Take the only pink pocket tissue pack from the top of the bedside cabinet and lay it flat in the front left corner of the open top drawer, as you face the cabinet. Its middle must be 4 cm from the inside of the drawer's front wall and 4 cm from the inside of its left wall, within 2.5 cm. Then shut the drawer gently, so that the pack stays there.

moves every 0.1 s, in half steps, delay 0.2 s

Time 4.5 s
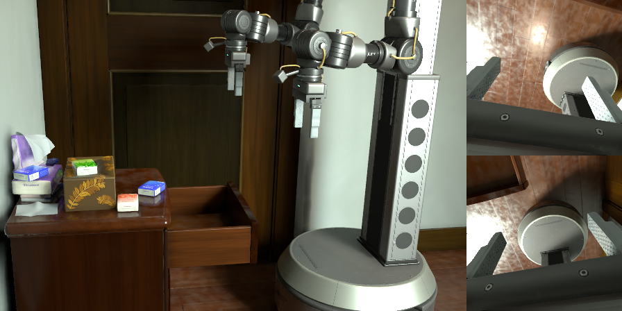C516 R504568674500600500481500598110e563524724 L549578582500600500481500598110e616531621

hold
R498494510 L488496499500500502500
R496484524 L470492497499500504500
R493470546 L442484492499500506500
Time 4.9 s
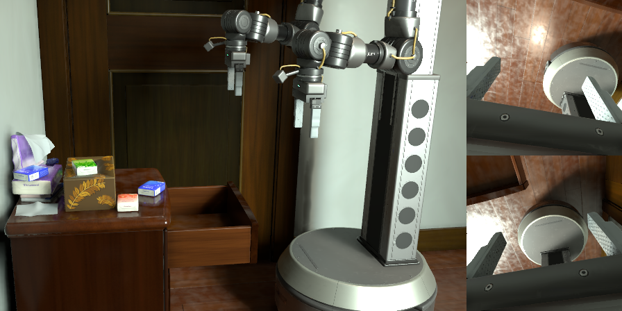C516 R504568674500600500481500598110e563524724 L549578582500600500481500598110e616531621

R489458563 L416476490498500510500
R487458563 L398466487499502512500
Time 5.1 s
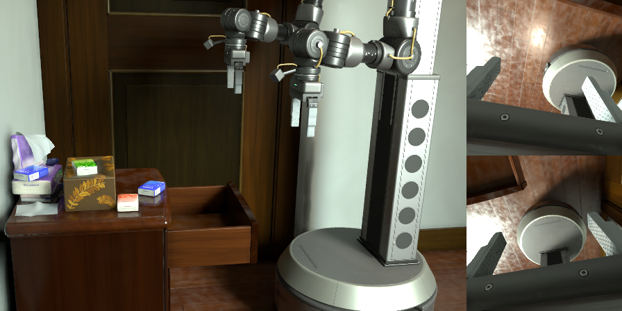C516 R504565678500600500481500598110e563525726 L544577581498600500481500598110e612531619

R489468551 L388460487499502514500
R495480530 L386454484499500514500
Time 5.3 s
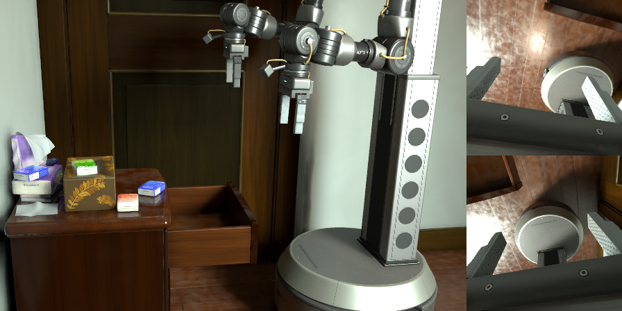C516 R502561685500600500481500598110e564526729 L534574580494600499482500598110e605530617

L388452485497500514500
R500498502 L388446485497500514500
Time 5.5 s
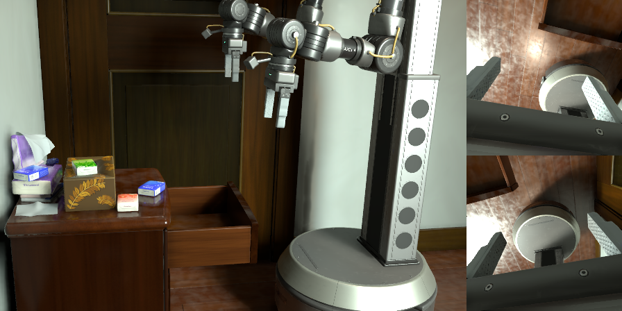C516 R502558688500600500481500598110e564526730 L523569578489599498482500598110e597529614

R500500500 L390444485497502514500
L392438486499502514500
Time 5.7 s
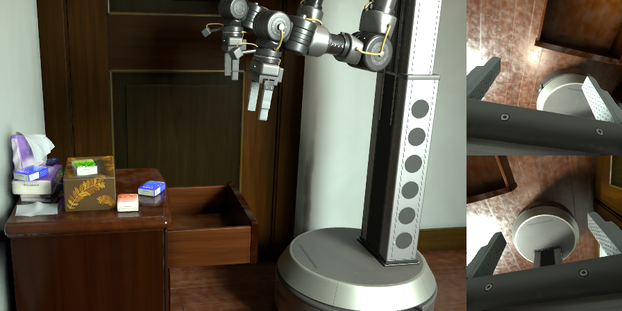C516 R502558688500600500481500598110e563526730 L512564577485599497482500598110e588527611

L396436489499502514495
L396434487499500514500
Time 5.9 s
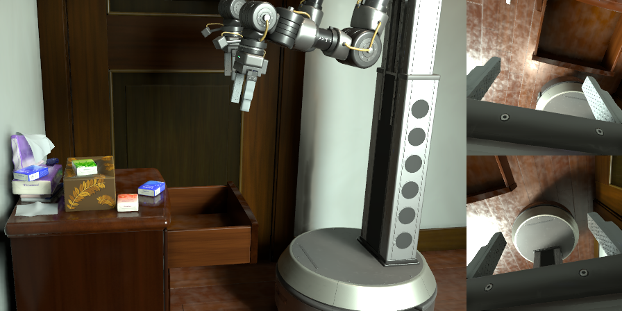C516 R502558688500600500481500598110e563526730 L504560575482598497482500598110e584526610

L398432487497500514492
L401428486497500514500
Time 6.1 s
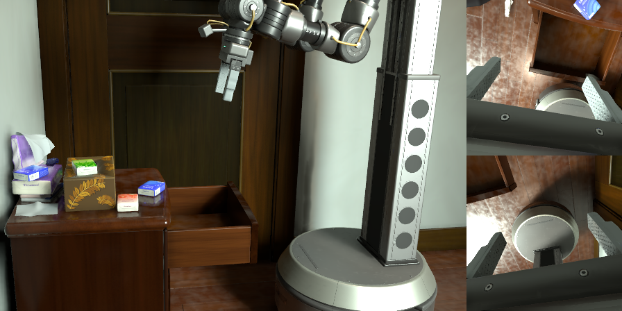C516 R502558688500600500481500598110e563526730 L491552574476597496483500599105e572521607

L400426488497500514500
L402424488499500512500
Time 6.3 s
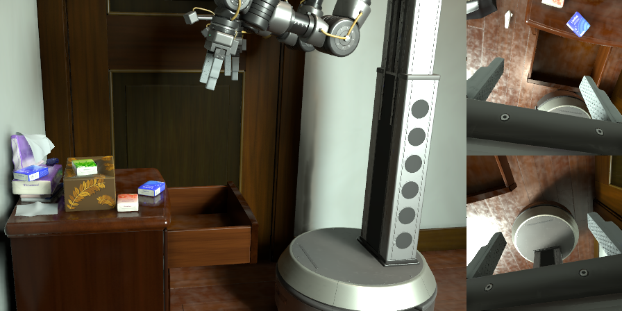C516 R502558688500600500481500598110e563526730 L483547573473596495483500599102e568518605

L406424489499502512496
L410422488497502512500
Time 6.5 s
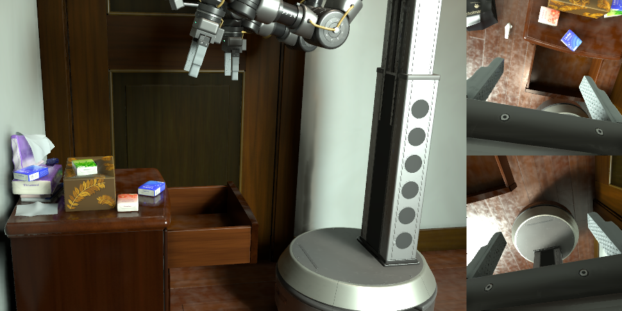C516 R502558688500600500481500598110e563526730 L471538571468595495483500599102e557510602

L416424490497502512500
L430434491498500510500
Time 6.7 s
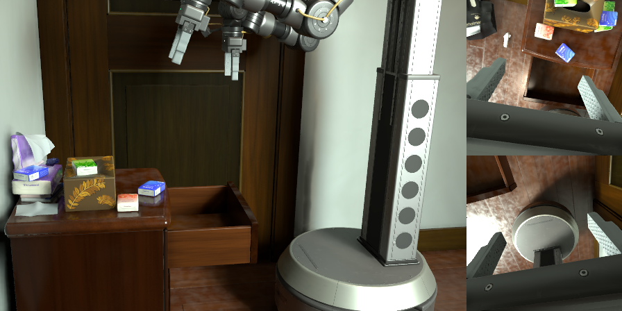C516 R502558688500600500481500598110e563526730 L464532570465594495484500599098e553507601

L448452493
L472474495499500504500
